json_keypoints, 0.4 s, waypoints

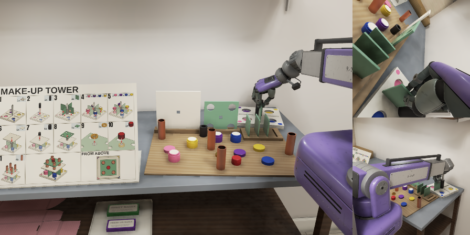R 731 14 92, 30 -7 -95, 30 95 2, 1, tips 15 41 121, 24 56 121, 7 56 123, -8 28 65, -17 31 57. Base. Camera -376 524 538, 91 -13 -39, -14 -99 -1
{"arm": {"points": [694.8, 22.3, 206.2, 727.5, 4.2, 91.7, 733.6, 23.9, 92.2], "thumb": [15.1, 40.7, 121.4], "index": [23.8, 56.4, 121.4], "middle": [6.6, 56.0, 122.6], "ring": [-7.8, 28.4, 64.7], "little": [-17.1, 31.2, 56.7]}, "base": [0.0, 0.0, 0.000]}

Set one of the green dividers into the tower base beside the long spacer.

{"arm": {"points": [706.4, 18.0, 200.4, 732.9, 2.7, 84.0, 738.9, 21.8, 84.6], "thumb": [16.2, 52.2, 116.6], "index": [22.7, 51.2, 119.7], "middle": [5.5, 50.1, 119.5], "ring": [-7.9, 28.4, 63.6], "little": [-16.7, 31.3, 57.4]}}
